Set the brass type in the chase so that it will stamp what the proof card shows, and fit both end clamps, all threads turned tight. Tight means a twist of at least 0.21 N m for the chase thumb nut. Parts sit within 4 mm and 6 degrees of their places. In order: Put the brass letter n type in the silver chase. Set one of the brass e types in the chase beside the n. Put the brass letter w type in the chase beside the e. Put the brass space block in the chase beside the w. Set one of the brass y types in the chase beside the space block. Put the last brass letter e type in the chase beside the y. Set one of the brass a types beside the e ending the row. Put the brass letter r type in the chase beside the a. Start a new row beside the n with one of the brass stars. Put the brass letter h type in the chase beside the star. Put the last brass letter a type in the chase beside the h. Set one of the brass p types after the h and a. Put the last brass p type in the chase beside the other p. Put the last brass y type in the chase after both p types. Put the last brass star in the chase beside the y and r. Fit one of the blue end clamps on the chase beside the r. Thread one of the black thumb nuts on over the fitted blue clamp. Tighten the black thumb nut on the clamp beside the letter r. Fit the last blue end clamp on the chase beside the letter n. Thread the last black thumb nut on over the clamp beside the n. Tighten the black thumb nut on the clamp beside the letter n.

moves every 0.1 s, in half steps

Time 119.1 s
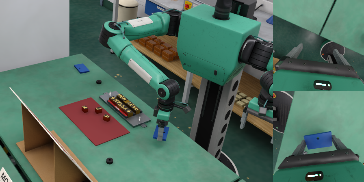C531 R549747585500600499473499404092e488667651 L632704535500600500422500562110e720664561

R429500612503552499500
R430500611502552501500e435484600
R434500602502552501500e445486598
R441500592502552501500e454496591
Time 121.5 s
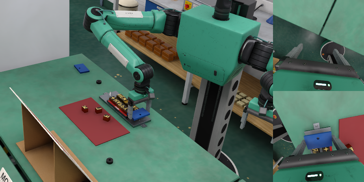C531 R527751618500600500420500439092e468665684 L632704535500600500422500562110e720664561

R499504502
R499504502
R501504503
R501504503
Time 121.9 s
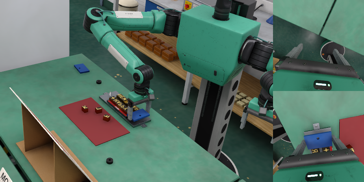C531 R527752618500600500420500439092e468666684 L632704535500600500422500562110e720664561

hold
hold
hold
R500504500
R500510500
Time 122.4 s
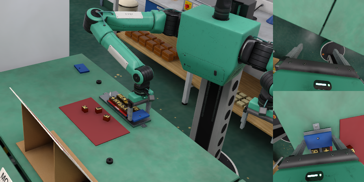C531 R527753618500600500420500439092e468667684 L632704535500600500422500562110e720664561

R502514501500498500500
R502516501
R500512500
R500508500
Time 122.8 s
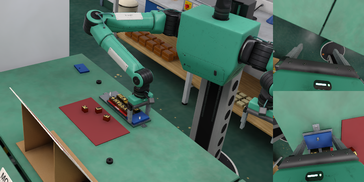C531 R527756618500600500421500439092e468669683 L632704535500600500422500562110e720664561

hold
R501504503500500500510
hold
hold
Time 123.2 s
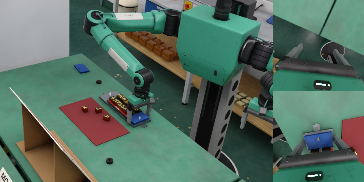C531 R527757618499600500421499439101e468669683 L632704535500600500422500562110e720664561

hold
R497498501
R497472501
R497444496
R491448478498492499500e504468497
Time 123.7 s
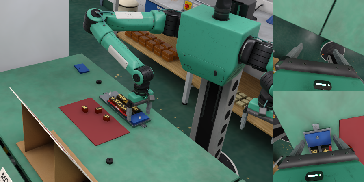C531 R527751618500600500421500439102e468666684 L632704535500600500422500562110e720664561

R481470451500480500460
R468482418500474500460
R458488394500470500460
R453490385500470500465
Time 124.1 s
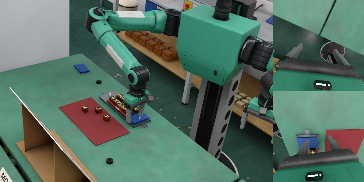C531 R520746601500600500433500426061e472664676 L632704535500600500422500562110e720664561

R453492385498470499500
R453496385497468501500
R452500382497468501500
R452504382499470502500e558524415
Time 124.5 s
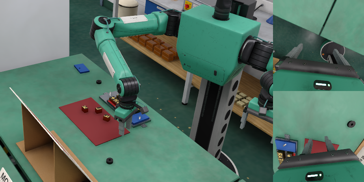C531 R510745575501600500452501412044e480668661 L632704535500600500422500562110e720664561

R453510385499470502500 Le495496497
R458526392497468501500
R461546409497470501500
R469536430496476503500
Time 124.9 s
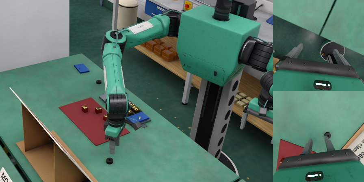C531 R501750552501600501473501404044e495678643 L632704535500600500422500562110e720664561

R480524453496482503500
R489510477496490503500
R495506496
R498502504
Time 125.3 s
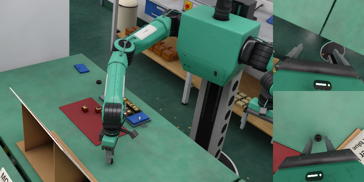C531 R499754545500600500482500402044e503682637 L632704535500600500422500562110e720664561

hold
R500500504
hold
hold
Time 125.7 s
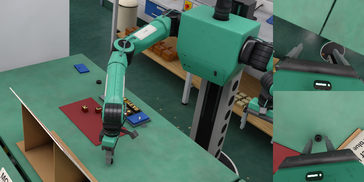C531 R499755545500600500482500402044e503682637 L632704535500600500422500562110e720664561

R499498502
hold
hold
R500510504
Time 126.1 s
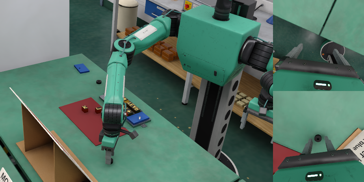C531 R499755545500600500482500402044e503682637 L632704535500600500422500562110e721664561

R499524506
R499522506
R500512504500500500460
R501504503500500500460
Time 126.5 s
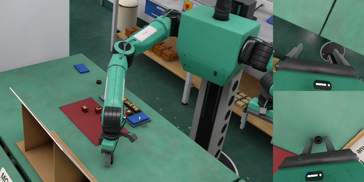C531 R498759545500600500482500402044e504684637 L632704535500600500422500562110e720664561

R501502503500500500460
R501502503500500500473
R501498503
R501478503
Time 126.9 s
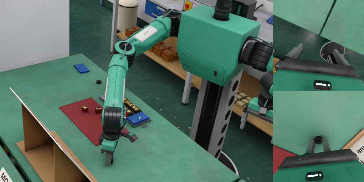C531 R498759545500600500482500402026e504684637 L632704535500600500422500562110e720664561

R502456505500494500500
R511444527500470500500
R523446555498444499500e439456544
R532462586499424497500e424458568
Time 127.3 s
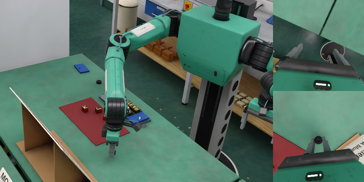C531 R501749550499600499503499400027e496677643 L632704535500600500422500562110e721664561

R543480609501412498500
R549492621501406498500
R550496619501406498500
R552498620502406501500
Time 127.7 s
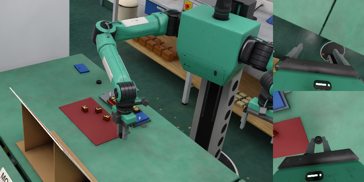C531 R511747574500600499565499424027e480671661 L632704535500600500422500562110e721664561

R551498621502406501500
R551498621503406499500e466486562
R549500621503406499500
R546500613500406500500
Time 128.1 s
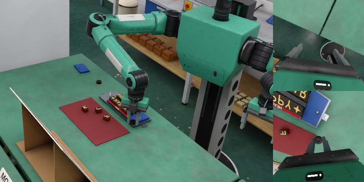C531 R521747599499600500599500484027e472668675 L632704535500600500422500562110e720664561

R540500597500410500500
R531504574501424498500
R522508552503442499500e491496518
R510508527502468501500e498500504
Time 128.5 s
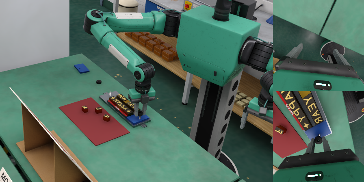C531 R528748616500600500592500539027e468668683 L632704535500600500422500562110e720664561

R504506511e501502498
R500504504500498500500
R499500502
hold
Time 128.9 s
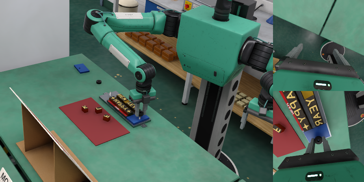C531 R529749617500600500590500544027e468668683 L632704535500600500422500562110e720664561

hold
hold
R498502504
R496506503
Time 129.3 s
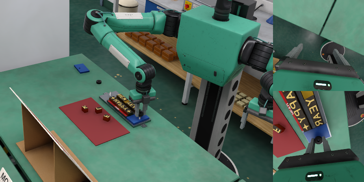C531 R528750617500600500590500544027e468668683 L632704535500600500422500562110e720664561

hold
R499502502
hold
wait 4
R499500502
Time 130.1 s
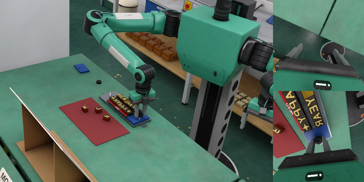C531 R528750617500600500590500544027e468669683 L632704535500600500422500562110e720664561

R499502502
R500504500
R500506500
R499506502
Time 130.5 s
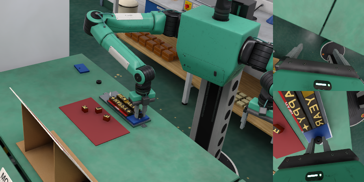C531 R528751616500600500590500544027e468669682 L632704535500600500422500562110e720664561

hold
R498506504
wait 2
R501504503
hold
R500502500
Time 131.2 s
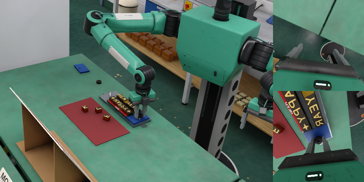C531 R528751616500600500590500544026e468669682 L632704535500600500422500562110e720664561

R499502502
hold
R497502505
hold
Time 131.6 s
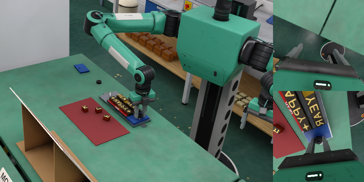C531 R528751616500600500590500544026e468669682 L632704535500600500422500562110e720664561

R497502505
R499502506
R501502507
hold
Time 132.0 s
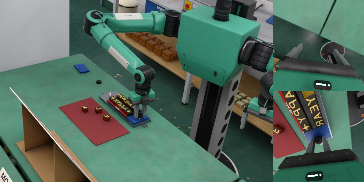C531 R528751617500600500590500544026e468669683 L632704535500600500422500562110e720664561

R503502504
R504502502
hold
R502502501
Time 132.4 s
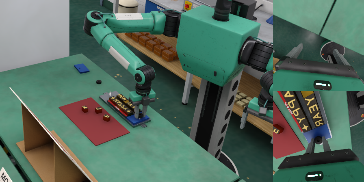C531 R528752616500600500590500544026e468670682 L632704535500600500422500562110e720664561

R500502500
R499502502
R496502503
hold
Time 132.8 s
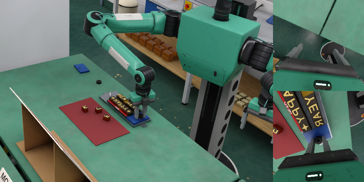C531 R528752616500600500590500544026e468670682 L632704535500600500422500562110e720664561

hold
R498502504
R498504504500508500500
R498504504500548500500
R496502503500592500500
